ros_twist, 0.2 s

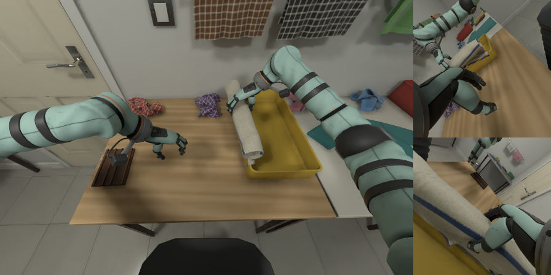R 583 -128 157, 0 -1 -100, -3 100 -1, 51, tips 13 10 104, 18 73 105, 4 74 105. L 393 103 161, 0 0 -100, -34 94 0, 43, tips 13 -11 105, 18 -67 106, 3 -67 106. Base. Head 0 43. Camera 152 1 542, 62 0 -78, 0 -100 0

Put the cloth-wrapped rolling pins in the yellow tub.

right_twist: {linear: {x: 0.000, y: 0.000, z: 0.000}, angular: {x: 0.00, y: 0.00, z: 0.00}}
right_gripper: {position: 0.036}
right_thumb: {thumb_x: 0.000, thumb_y: 0.000, thumb_z: 0.000}
right_index: {index_x: 0.000, index_y: 0.000, index_z: 0.000}
right_middle: {middle_x: 0.000, middle_y: 0.000, middle_z: 0.000}
left_twist: {linear: {x: 0.000, y: 0.000, z: 0.000}, angular: {x: 0.00, y: 0.00, z: 0.00}}
left_gripper: {position: 0.043}
left_thumb: {thumb_x: 0.000, thumb_y: 0.000, thumb_z: 0.000}
left_index: {index_x: 0.000, index_y: 0.000, index_z: 0.000}
left_middle: {middle_x: 0.000, middle_y: 0.000, middle_z: 0.000}
cmd_vel: {linear: {x: 0.000, y: -0.034}, angular: {z: 0.00}}
head: {pan: 0.00, tilt: 0.00}
